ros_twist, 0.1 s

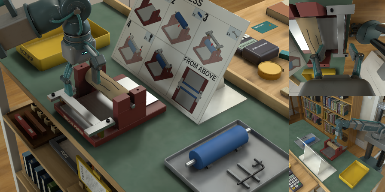R 562 -229 126, 1 -1 -100, -100 -1 -1, 70. Base. Camera 70 -1090 832, 50 62 -60, 78 -62 0

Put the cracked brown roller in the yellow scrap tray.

twist: {linear: {x: 0.197, y: -0.002, z: -0.014}, angular: {x: 0.00, y: 0.00, z: 0.00}}
gripper: {position: 0.070}
cmd_vel: {linear: {x: 0.000, y: 0.000}, angular: {z: 0.00}}
